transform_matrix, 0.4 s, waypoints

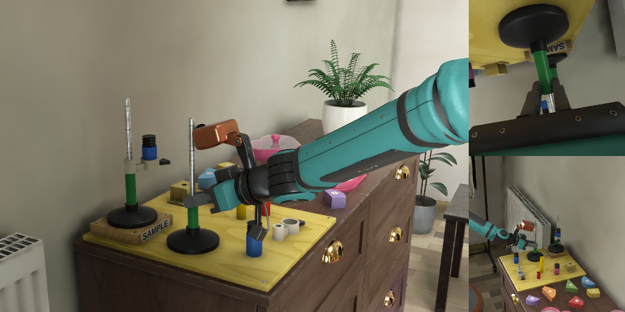R 640 11 93, 88 30 -38, -33 94 0, 20. Camera -212 608 493, 74 -61 -29, -63 -78 1
matrix: -0.354 -0.328 0.876 0.640 -0.123 0.945 0.304 0.011 -0.927 0.000 -0.375 0.093; gripper: 0.020

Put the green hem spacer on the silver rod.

matrix: -0.352 -0.328 0.876 0.640 -0.121 0.945 0.305 0.011 -0.928 0.002 -0.372 0.091; gripper: 0.052
